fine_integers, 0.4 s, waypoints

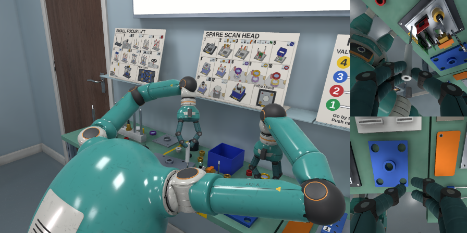R 354 -354 154, 1 0 -100, -1 -100 0, 7, tips 0 -13 146, 12 12 147, -12 12 147. L 340 -52 204, -35 -29 -89, 70 -71 -4, 6, tips 0 12 145, 12 -11 146, -12 -12 147. Base. Camera -410 -595 651, 73 59 -34, 63 -77 0
35421,-35360,15389,-31398,201,-109,724,0,-1269,14558,1152,1161,14698,-1152,1170,14696,33982,-5224,20400,27000,11289,-6760,612,0,1162,14546,1152,-1139,14642,-1151,-1183,14688,0,0,0

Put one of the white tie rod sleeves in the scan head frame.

35411,-35384,15378,-31397,201,-111,742,0,-1278,14557,1152,1109,14702,-1151,1219,14708,33999,-5213,19523,26975,11280,-6816,0,0,491,14254,1152,-736,14444,-1152,-656,14485,-13,10,0
